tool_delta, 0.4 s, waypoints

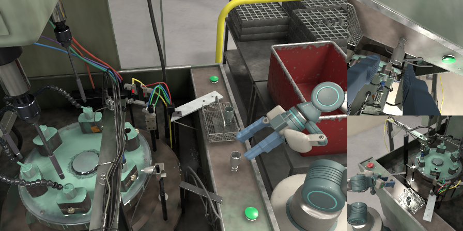R 181 666 548, -75 63 -20, 26 1 -97, 51. Camera 751, -3 68 73, 100 5 0

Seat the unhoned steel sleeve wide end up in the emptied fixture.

R505492546500500500500
